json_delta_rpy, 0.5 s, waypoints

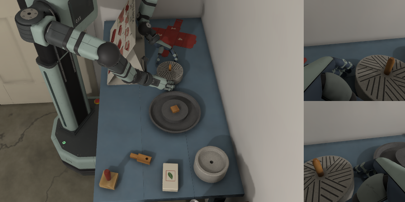R 458 116 32, -5 74 -67, 100 -2 -9, 81, tips 13 -11 103, 17 85 105, 4 89 105, -11 90 102. L 415 230 36, 42 -61 -67, -78 -62 8, 81, tips 13 11 103, 18 -89 104, 4 -90 105, -11 -90 102. Base. Camera 884 -821 1167, -29 55 -78, 88 47 0

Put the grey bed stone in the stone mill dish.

{"right": {"position": {"x": -11.4, "y": 30.6, "z": -4.8}, "rotation": {"roll": 0.0, "pitch": -0.1, "yaw": -0.1}, "grip": 0.96, "thumb": {"thumb_x": 0.1, "thumb_y": 2.8, "thumb_z": 0.6}, "index": {"index_x": 0.1, "index_y": 1.9, "index_z": -0.3}, "middle": {"middle_x": 0.0, "middle_y": -2.0, "middle_z": 0.0}, "ring": {"ring_x": -0.5, "ring_y": -3.5, "ring_z": 0.3}}, "left": {"position": {"x": 10.1, "y": -31.4, "z": -4.4}, "rotation": {"roll": -0.1, "pitch": 0.2, "yaw": 0.1}, "grip": 0.92, "thumb": {"thumb_x": 0.1, "thumb_y": -2.2, "thumb_z": 1.0}, "index": {"index_x": -0.3, "index_y": 2.6, "index_z": 1.5}, "middle": {"middle_x": 0.0, "middle_y": 2.1, "middle_z": 0.0}, "ring": {"ring_x": 0.0, "ring_y": 2.0, "ring_z": 0.0}}, "base": {"forward": -0.1, "left": -0.1, "turn_left": 0.0}}
